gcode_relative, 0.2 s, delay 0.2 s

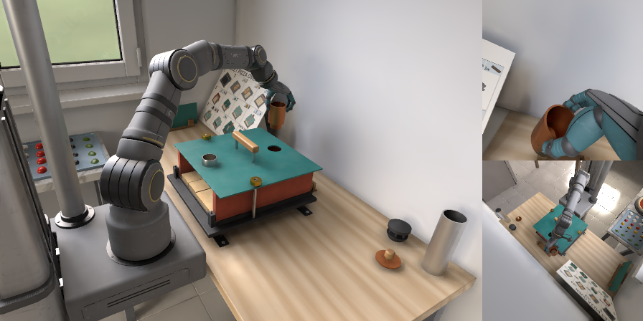R 611 272 226, 9 25 -96, 93 -36 0, 51, tips 12 8 104, 18 71 105, 3 71 105. Base. Camera -42 -590 601, 45 75 -48, 87 -50 4

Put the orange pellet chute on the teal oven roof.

G91 G1 X-24.3 Y-33.2 Z-1.4 A0.2 B0.2 C-10.4 S36.1
